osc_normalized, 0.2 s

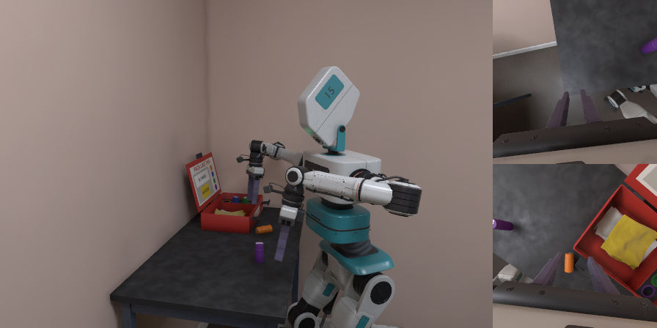R 311 -317 172, 10 3 -99, -2 -100 -3, 64. L 417 285 172, 20 -2 -98, -50 -86 -9, 29. Base. Camera 836 1263 669, -29 -94 -19, -95 30 0

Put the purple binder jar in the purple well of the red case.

[0.078, 0.401, -0.014, -0.002, 0.003, 0.135, 0.00, 0.000, 0.000, 0.000, 0.000, 0.000, 0.000, 0.55, 0.000, 0.000, 0.000]
